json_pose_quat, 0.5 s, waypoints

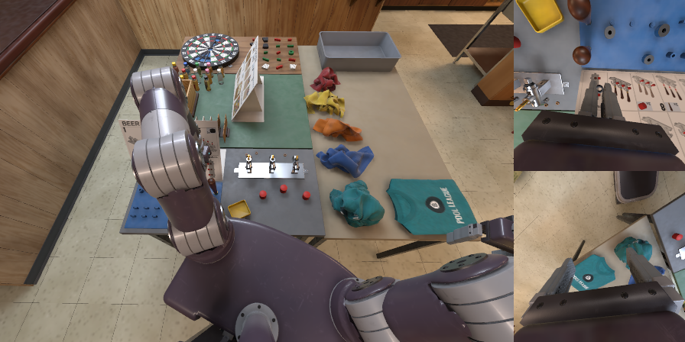R 323 -433 360, 0 0 -100, 0 100 0, 94. L 317 425 169, 0 1 -100, -28 96 1, 13. Base. Head 25 60. Camera 2 28 918, 45 21 -87, 42 -91 0
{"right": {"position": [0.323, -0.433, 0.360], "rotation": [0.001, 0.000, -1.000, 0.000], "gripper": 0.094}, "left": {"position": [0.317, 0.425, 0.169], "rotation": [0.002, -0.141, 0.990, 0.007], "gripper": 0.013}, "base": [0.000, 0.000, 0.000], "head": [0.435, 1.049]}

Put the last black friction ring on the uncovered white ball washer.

{"right": {"rotation": [0.000, 0.000, -1.000, 0.000]}, "left": {"position": [0.444, 0.322, 0.173], "rotation": [0.082, -0.121, 0.989, 0.008], "gripper": 0.009}}
